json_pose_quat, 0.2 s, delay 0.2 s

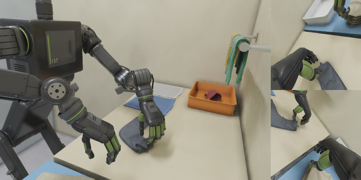R 456 -257 929, 1 0 -100, 89 45 1, 34, tips 15 22 124, 21 71 125, 4 71 126, -12 72 121, -27 73 109. L 518 -46 884, -12 7 -99, -83 53 14, 32, tips 15 -23 124, 21 -70 125, 4 -71 125, -13 -71 122, -27 -73 109. Base. Camera 712 -644 1293, -36 87 -34, 92 40 5
{"right": {"position": [0.456, -0.257, 0.929], "rotation": [0.002, 0.525, 0.851, 0.003], "gripper": 0.034, "thumb": [0.015, 0.022, 0.124], "index": [0.021, 0.071, 0.125], "middle": [0.004, 0.071, 0.126], "ring": [-0.012, 0.072, 0.121], "little": [-0.027, 0.073, 0.109]}, "left": {"position": [0.518, -0.046, 0.884], "rotation": [0.037, 0.479, -0.875, -0.060], "gripper": 0.032, "thumb": [0.015, -0.023, 0.124], "index": [0.021, -0.070, 0.125], "middle": [0.004, -0.071, 0.125], "ring": [-0.013, -0.071, 0.122], "little": [-0.027, -0.073, 0.109]}, "base": [0.000, 0.000, 0.000]}

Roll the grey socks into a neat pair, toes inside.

{"right": {"index": [0.021, 0.071, 0.126], "little": [-0.027, 0.074, 0.109]}, "left": {"position": [0.516, -0.044, 0.862], "rotation": [0.038, 0.475, -0.877, -0.067], "gripper": 0.034, "index": [0.021, -0.071, 0.125], "ring": [-0.013, -0.072, 0.122], "little": [-0.027, -0.074, 0.109]}}
